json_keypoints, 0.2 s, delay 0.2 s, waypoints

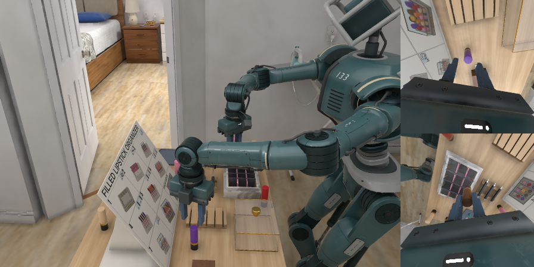R 448 72 163, 0 0 -100, 77 64 0, 22. L 558 379 113, -1 0 -100, -94 35 1, 42. Base. Camera 462 1108 736, 9 -89 -44, -100 -9 -1
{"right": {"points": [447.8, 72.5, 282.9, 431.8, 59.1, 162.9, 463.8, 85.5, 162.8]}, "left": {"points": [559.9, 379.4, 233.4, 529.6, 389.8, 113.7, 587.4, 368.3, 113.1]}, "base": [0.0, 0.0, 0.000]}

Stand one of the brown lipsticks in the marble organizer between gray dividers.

{"right": {"points": [448.1, 71.9, 249.5, 435.6, 61.1, 129.5, 460.8, 82.1, 129.5]}, "left": {"points": [558.0, 378.6, 216.2, 528.3, 390.3, 96.5, 585.9, 368.1, 95.9]}, "base": [0.3, 0.1, 0.000]}
